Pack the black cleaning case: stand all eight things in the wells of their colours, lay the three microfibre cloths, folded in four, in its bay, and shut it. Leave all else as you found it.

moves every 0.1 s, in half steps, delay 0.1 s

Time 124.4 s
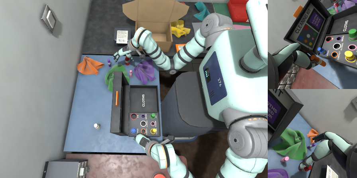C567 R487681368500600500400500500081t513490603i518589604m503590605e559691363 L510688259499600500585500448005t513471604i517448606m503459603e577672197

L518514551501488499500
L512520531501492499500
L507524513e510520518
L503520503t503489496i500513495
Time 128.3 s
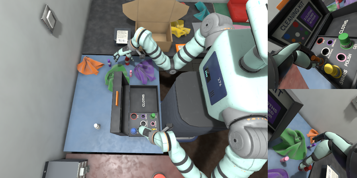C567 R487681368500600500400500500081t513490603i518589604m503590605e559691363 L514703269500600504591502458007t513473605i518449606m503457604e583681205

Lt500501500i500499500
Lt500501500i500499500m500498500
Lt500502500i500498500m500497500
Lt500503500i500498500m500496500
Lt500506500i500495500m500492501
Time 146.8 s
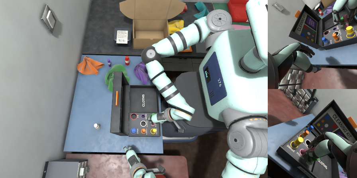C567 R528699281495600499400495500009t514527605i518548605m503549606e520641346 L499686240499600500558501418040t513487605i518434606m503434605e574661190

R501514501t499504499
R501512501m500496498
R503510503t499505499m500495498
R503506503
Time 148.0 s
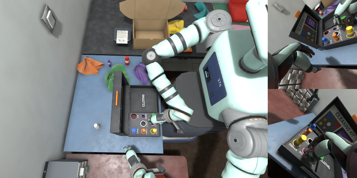C567 R528703281495600499400495500009t514527605i518548605m503549606e521643346 L499686240499600500558501418040t513487605i518434606m503434605e574661190

Rt500499500i500502500m500502500
Rt500498500i500503500m500503500
Rt500496500i500505500m500504500
Rt499491500i500511500m500510500
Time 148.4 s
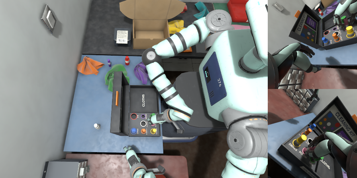C567 R528703281495600499400495500012t514525605i518549605m503551606e521643346 L499686240499600500558501418040t513487605i518434606m503434605e574661190

Ri500511500m500510499
Rm500507499
Rt500498499
hold
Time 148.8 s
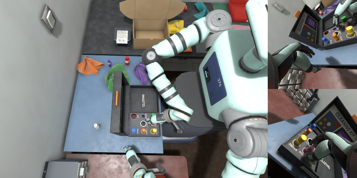C567 R528703281495600499400495500031t513517605i518561605m503561605e521643346 L499686240499600500558501418040t513487605i518434606m503434605e574661190

hold
hold
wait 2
R503496503t500497500i499503500m500503500
R503488503501498499500
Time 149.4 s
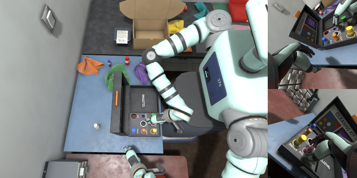C567 R528703281495600499400495500032t513517604i518562605m503562605e521643346 L499686240499600500558501418040t513487605i518434606m503434605e574661190

R501478501501496496500
R499468504501496496500i500501500
R495462511500494494500
R489462523500490494500
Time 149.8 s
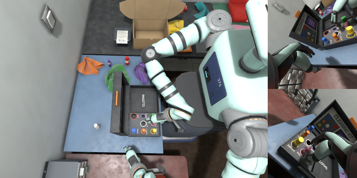C567 R528698281497600499400497497038t513514604i517565605m503564605e520640347 L499686240499600500558501418040t513487605i518434606m503434605e574661190

R478470543501488496500e482486560
R467478563501486499500e482494582
R465484574500488500500e487496595
R466490579500490500500
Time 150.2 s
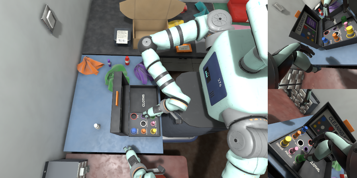C567 R523690290500600500401500488038t513514604i518565605m503564605e516637360 L499686240499600500558501418040t513487605i518434606m503434605e574661190

R471494583501494501500
R475498584501496501500
R479498583
R479500585
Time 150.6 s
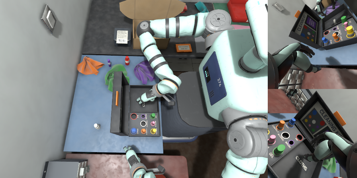C567 R517688306500600500402500483038t513514604i518565605m503564605e516636383 L499686240499600500558501418040t513487605i518434606m503434605e574661190

R479502585
R479500585
R479500585
R479500585
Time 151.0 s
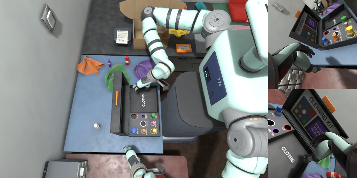C567 R511688327500600500402500482038t513514604i518565605m503564605e522634404 L499686240499600500558501418040t513487605i518434606m503434605e574661190

R479500585
R478502584
R478500584
R481500584
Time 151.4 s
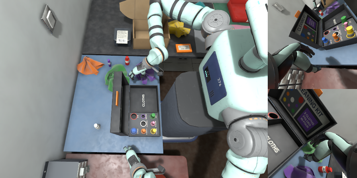C567 R506688343500600500402500482038t513514604i518565605m503564605e534629423 L499686240499600500558501418040t513487605i518434606m503434605e574661190

R482500577
R484500563
R488500544
R494502527
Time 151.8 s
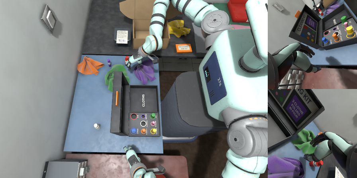C567 R501687362500600500402500482038t513514604i518565605m503564605e547623435 L499686240499600500558501418040t513487605i518434606m503434605e574661190

R499502513
hold
hold
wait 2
R499502507
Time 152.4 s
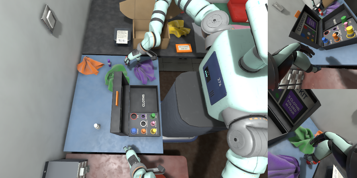C567 R500687366500600500402500482038t513514604i518565605m503564605e549621436 L499686240499600500558501418040t513487605i518434606m503434605e574661190

R496504516
R489506529
R484506543
R479508557500502500500
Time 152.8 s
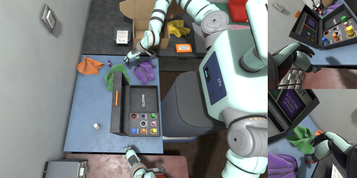C567 R498688369500600500402500482038t513514604i518565605m503564605e551620438 L499686240499600500558501418040t513487605i518434606m503434605e574661190

R475510564
R477512561e521478509
R481516551e514488505
R488518530e506500503
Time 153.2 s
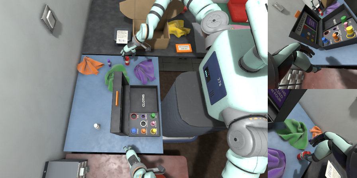C567 R493689380500600500401500483038t513514604i518565605m503564605e557616440 L499686240499600500558501418040t513487605i518434606m503434605e574661190

R495518514
R500514506
R503508500
hold
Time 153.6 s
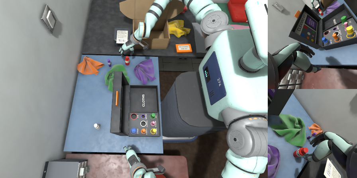C567 R491693387500600500401500483038t513514604i518565605m503564605e558617441 L499686240499600500558501418040t513487605i518434606m503434605e574661190

R501502499
hold
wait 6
R501504499
R503508497
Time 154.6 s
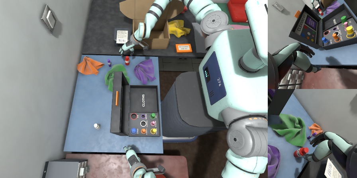C567 R491694386500600500401500483038t513514604i518565605m503564605e558618441 L499686240499600500558501418040t513487605i518434606m503434605e574661190

R503512500
R503518500
R503524497
R501526499
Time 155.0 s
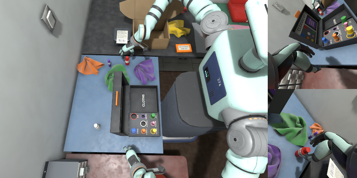C567 R491697386500600500401500483038t513514604i518565605m503564605e557619441 L499686240499600500558501418040t513487605i518434606m503434605e574661190

R501524499
R501520499
R503512500
R503508500
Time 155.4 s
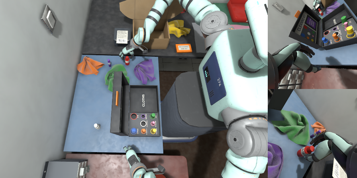C567 R491701386500600500401500483038t513514604i518565605m503564605e556623440 L499686240499600500558501418040t513487605i518434606m503434605e574661190

hold
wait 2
Rt500505500i500494500m500494500
Rt500511500i500489500m500489500
Rt500512500i500488500m500488500
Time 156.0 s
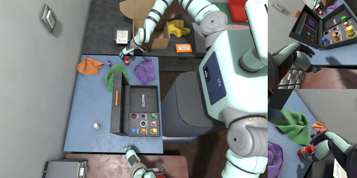C567 R491702386500600500401500483037t513515604i518564605m503564605e556623440 L499686240499600500558501418040t513487605i518434606m503434605e574661190

Rt500503500i500498500m500499500
Rt500505499i500497499m500500499
hold
Rt500506499i500495499m500497499
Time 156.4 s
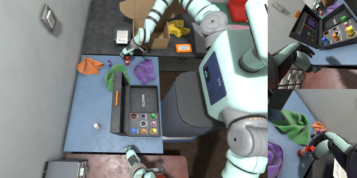C567 R491702386500600500401500483021t513523604i518556605m503557605e556623440 L499686240499600500558501418040t513487605i518434606m503434605e574661190

hold
Rt500505499
Rt500506499i500496499m500497500
Rt500507498
R501500501t501508498i500495498m501497499
R501494501t501509497
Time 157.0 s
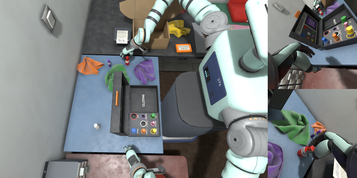C567 R491702386500600500401500483016t513526604i518553605m503555605e556623440 L499686240499600500558501418040t513487605i518434606m503434605e574661190

R503480500t501510497i499493498m501495498
R503466497t501510497m500495499
R508458486t500509498
R518460467
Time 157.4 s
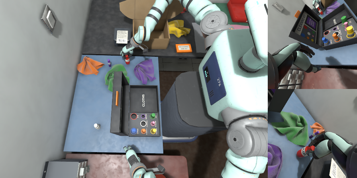C567 R491697386500600500401500483012t513528603i517551604m504554605e557620440 L499686240499600500558501418040t513487605i518434606m503434605e574661190

R526466450t501510497i500493498
R534474436t501512496m500495498
R538478426t501513495i500492497
R538480426t501515495i500491497m500494498
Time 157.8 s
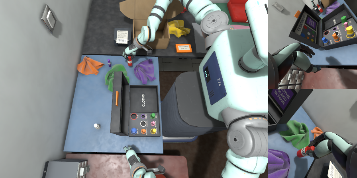C567 R496689375500600500401500483012t513528604i518551605m503553605e555619439 L499686240499600500558501418040t513487605i518434606m503434605e574661190

R536482424e448508467
R535482423i499491497m501493498
R529486420
R516494416t501512496i499494498
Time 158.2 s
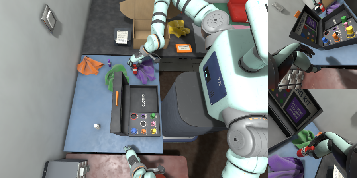C567 R504685358500600500401500483010t513529604i518550604m503554605e544622433 L499686240499600500558501418040t513487605i518434606m503434605e574661190

R507500415t500510497i499495499m500495498
R504502415t500508497i500496499
R505502414t500506498i500497499m500496498
R505502414t500504499i500498500
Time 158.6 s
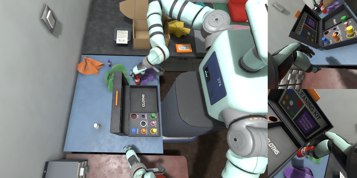C567 R506684339500600500401500483011t513528604i518550605m503553605e529628417 L499686240499600500558501418040t513487605i518434606m503434605e574661190

R504502415t500503499i499500500m501497499e453504411
R504502415t500505499i499499500
R501502415t500504499
R498504415
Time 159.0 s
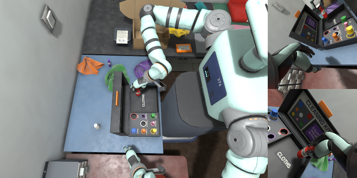C567 R507684320500600500401500483012t513527604i517551605m503553605e518630397 L499686240499600500558501418040t513487605i518434606m503434605e574661190

R492506418
R484508421t500503499i500499499m500497499
R477512428
R479516438t500502499
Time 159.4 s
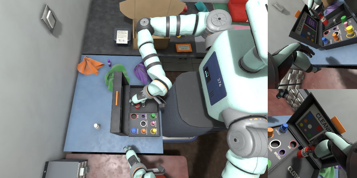C567 R505685303500600501401500483012t513527604i517550605m504553605e514632377 L499686240499600500558501418040t513487605i518434606m503434605e574661190

R485520458t500506499i500498500
R493522482t501510497i500496499m500496498
R498522496t501516495i500492498m500494498
R500516503t501511496i500495498m500495498
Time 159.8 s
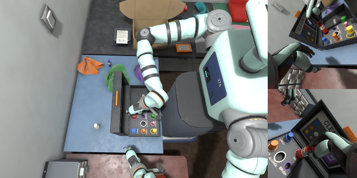C567 R501689290500600501401500483012t513528604i518550605m503553605e515635368 L499686240499600500558501418040t513487605i518434606m503434605e574661190

Rt500506498i500498499m501496498
Rt500503499i499500500m501496499
R501502501t499502499
Rt500505499
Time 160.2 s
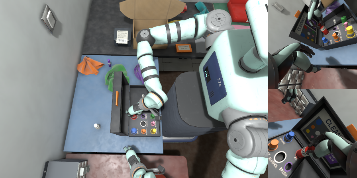C567 R501691290500600500401500483011t513528604i518550604m503554605e515637368 L499686240499600500558501418040t513487605i518434606m503434605e574661190

Ri500498499m500496498
hold
Rt500504499i500499500
Rm500497499
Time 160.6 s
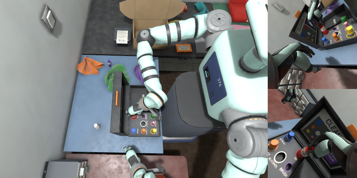C567 R501691290500600500401500483012t513527604i518550605m503553605e515637368 L499686240499600500558501418040t513487605i518434606m503434605e574661190

hold
R503500503
Rt499502499i500500499
hold
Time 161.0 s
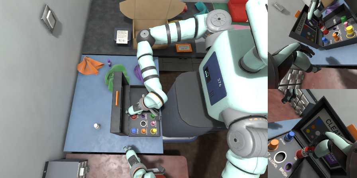C567 R501691290500600500401500483012t513527604i518550605m503554605e515637368 L499686240499600500558501418040t513487605i518434606m503434605e574661190

Ri500501500
Rt500505499i500499500
R503502503t500509497i500497499m500496498
R503506503500500503500t501512496i500494498m501495498
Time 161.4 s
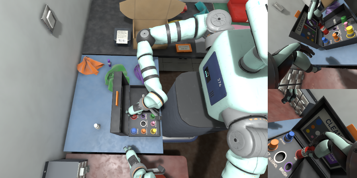C567 R501691290500600500401500483013t513527604i518551605m503553605e515637368 L499686240499600500558501418040t513487605i518434606m503434605e574661190

R503508503502500507500t500511497
R504504501t500510497m501494498
hold
Ri499496499
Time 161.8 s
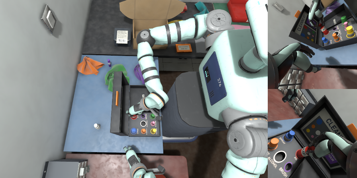C567 R501692290497600501402497483011t513528604i518549604m504554605e515638368 L499686240499600500558501418040t513487605i518434606m503434605e574661190

Rt500509498i499497500
Rt500508498i499498500
Rt500507498m500495498
Rt500504499i500500499m500496499
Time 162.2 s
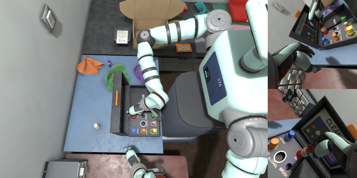C567 R501692290497600501402497483011t513528604i518550605m504554605e515637368 L499686240499600500558501418040t513487605i518434606m503434605e574661190

Rt500502499i500501500
R502502504t499501499m500497499
hold
R502502504
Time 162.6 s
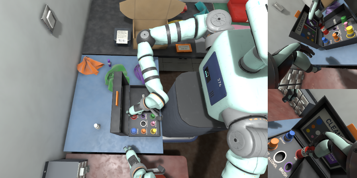C567 R501692290497600501402497483013t513527604i518551605m503553606e515638368 L499686240499600500558501418040t513487605i518434606m503434605e574661190

R503506503t500506499i500497499
R503510503t500509498i500495498m500496498
R503510503t501510497i500495498m500495498
R501510501t500508498i500496499
